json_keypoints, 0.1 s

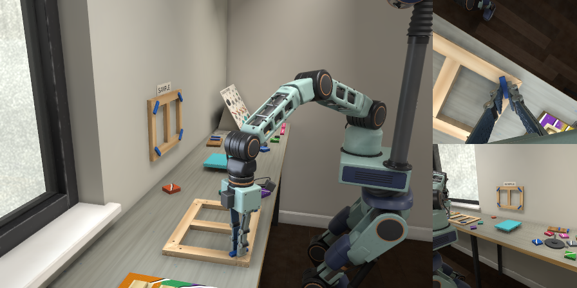R 328 599 838, 0 1 -100, -80 60 1, 13. Base. Camera 104 1391 1362, 33 -90 -28, -94 -35 1
{"arm": {"points": [327.7, 597.7, 957.8, 340.6, 588.9, 837.7, 314.6, 608.6, 837.9]}, "base": [0.0, 0.0, 0.000]}

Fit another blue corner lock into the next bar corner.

{"arm": {"points": [328.3, 598.0, 948.8, 338.3, 590.7, 828.7, 316.8, 606.9, 828.9]}}
